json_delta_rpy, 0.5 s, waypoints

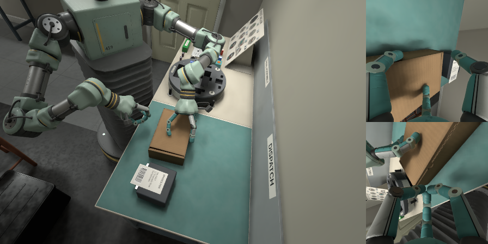R 449 -71 110, 30 66 -69, -59 -44 -68, 3, tips 0 -12 143, 8 4 141, -7 4 141. L 616 7 104, 52 -40 -76, 77 -18 62, 110, tips 0 63 147, 53 -31 147, -54 -34 146. Base. Camera 863 -299 710, -40 45 -80, 63 76 11

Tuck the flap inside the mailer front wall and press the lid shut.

{"right": {"position": {"x": 0.2, "y": -0.1, "z": -0.1}, "grip": 0.16, "thumb": {"thumb_x": 0.0, "thumb_y": -7.7, "thumb_z": 3.9}, "index": {"index_x": 8.8, "index_y": 5.4, "index_z": 5.3}, "middle": {"middle_x": -9.8, "middle_y": 5.4, "middle_z": 5.3}}, "left": {"position": {"x": 0.4, "y": -4.8, "z": -8.7}, "rotation": {"roll": 7.4, "pitch": 0.4, "yaw": 0.4}, "grip": 0.80, "thumb": {"thumb_x": 0.0, "thumb_y": 0.2, "thumb_z": 0.0}, "index": {"index_x": 0.4, "index_y": -0.1, "index_z": 0.0}, "middle": {"middle_x": -3.7, "middle_y": -2.9, "middle_z": -0.3}}, "base": {"forward": 0.0, "left": 0.1, "turn_left": 0.0}}
